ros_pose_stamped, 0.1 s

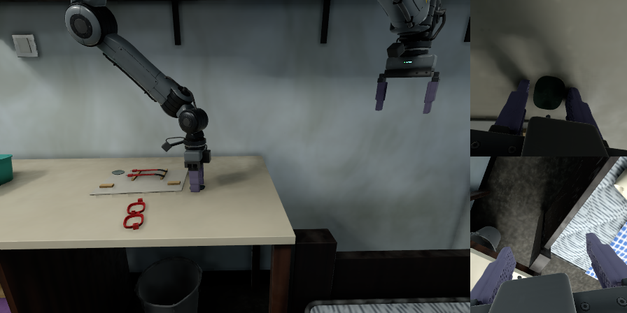R 567 -228 261, 0 0 -100, 0 -100 0, 94. L 229 225 12, 0 0 -100, -75 -66 0, 49. Base. Camera -181 -375 323, 67 69 -29, 71 -70 -1
right_pose: {position: {x: 0.5673, y: -0.2276, z: 0.2611}, orientation: {x: -1.000, y: 0.000, z: 0.000, w: 0.000}}
right_gripper: {position: 0.0940}
left_pose: {position: {x: 0.2290, y: 0.2250, z: 0.0121}, orientation: {x: -0.911, y: 0.412, z: 0.002, w: 0.001}}
left_gripper: {position: 0.0494}
base: {forward: 0.0000, left: 0.0000, turn_left: 0.000}

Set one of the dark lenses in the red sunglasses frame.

left_pose: {position: {x: 0.2287, y: 0.2249, z: 0.0120}, orientation: {x: -0.911, y: 0.412, z: 0.002, w: 0.001}}
left_gripper: {position: 0.0464}
